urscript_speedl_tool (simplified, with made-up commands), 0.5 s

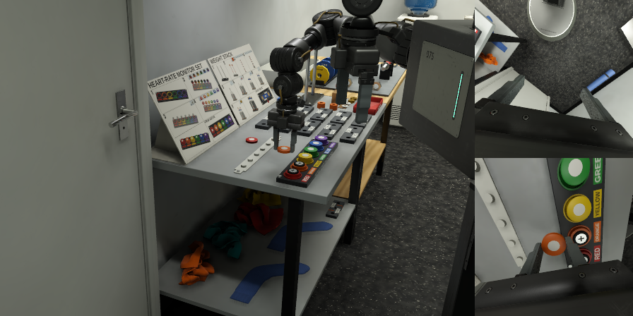R 163 582 1481, -1 100 0, 92 1 -40, 45. L 225 272 911, 0 100 0, 11 0 -99, 110. Base. Camera 656, 1 39 92, 100 -2 0

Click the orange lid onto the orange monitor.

right: speedl(in_tool([-0.024, 0.095, 0.027, 0.00, 0.00, 0.00]), a=5)
right: rq_move(174)
left: speedl(in_tool([0.000, 0.000, 0.000, 0.00, 0.00, 0.00]), a=5)
left: rq_move(0)
set_base([0.000, 0.000, 0.000])
